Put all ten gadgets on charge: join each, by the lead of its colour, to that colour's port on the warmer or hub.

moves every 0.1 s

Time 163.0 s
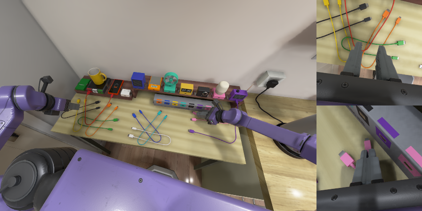C557 R566665340443570544561500579002e628580253 L401621325507590543599500485028e383585220 E516557

R498490494500497500500
R496482489500494500500
R494479484500491500500
R491481477500486500500
R490487473500483500500
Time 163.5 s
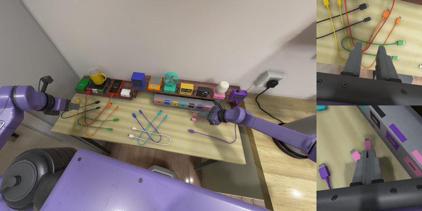C557 R564658335440570539554500584002e630577250 L401621325507590543599500485028e383585220 E516557

R488497469500481500500
R488505469500481501500
R491513475500485501500
R494518483500490500500
R497517490500494500500
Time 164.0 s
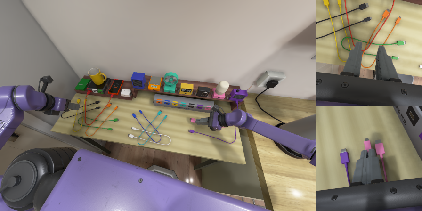C557 R560660324432569524533500594002e631579247 L401621326507590543599500485028e383585220 E516557

R498513495500497500527
R499507498
hold
hold
hold
R500496500
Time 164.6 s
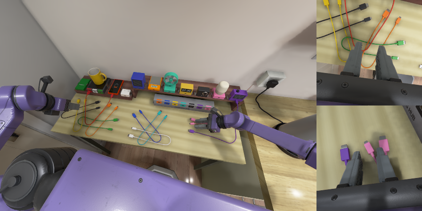C557 R559664323431569522531500595029e631581248 L401621325507590543599500485028e383585220 E516557

R500492500
R501484500
R500479499
R500475500
R500476500500500500519
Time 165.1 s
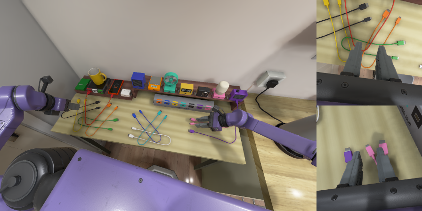C557 R560658323432569523531500595029e632578246 L401621325507590543599500485028e383585220 E516557

R500480500
R500485500
R500490500
hold
R500497500
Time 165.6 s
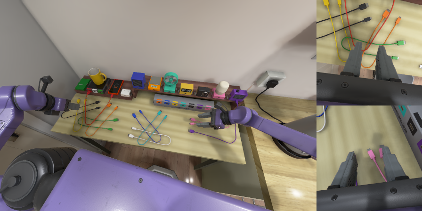C557 R560652323432569523531500595048e633575245 L401621325507590543599500485028e383585220 E516557

hold
hold
hold
R496504501500495500471
R493508502500490500500
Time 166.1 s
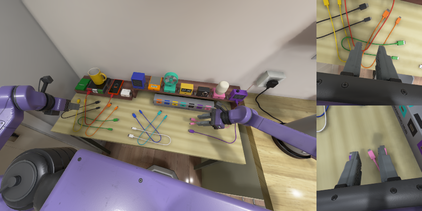C557 R559652323431569521529500596020e632575245 L401621326507590543599500485028e383585220 E516557

R488513503499484500500
R487517503499481499500e485507531
R485520503500480500500
R486521503500481500500
R489520501500485500500
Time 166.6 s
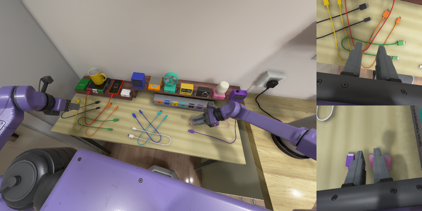C557 R554659324428570502503500600019e627579256 L401621325507590543599500485028e383585220 E516557

R493516501
R497513500
R500509500
R504507500
R506506500
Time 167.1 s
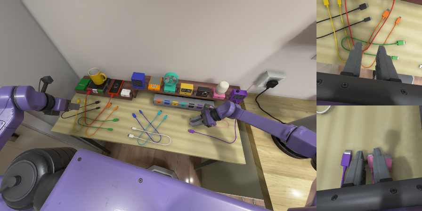C557 R553664324428570498498500600019e624583260 L401621325507590543599500485028e383585220 E516557

R507505500
R507503500
hold
R503501500
hold
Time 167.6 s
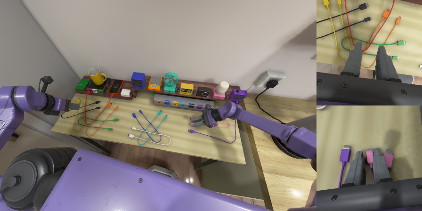C557 R555665324428570498498500600019e624583260 L401621326507590543599500485028e383585220 E516557

R502501500500500500482
hold
R501501500
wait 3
R501493500500501500500
R501486501500503500500
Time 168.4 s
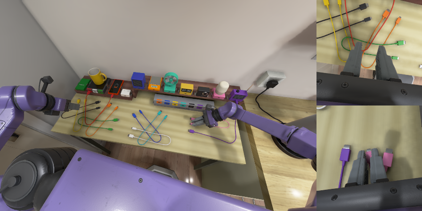C557 R555664324428570499499500600011e624583259 L401621325507590543599500485028e383585220 E516557

R500479501500508500500
R500478501500513500500
R502479501500518500500
R505480502500522500500
R509482503500523500500
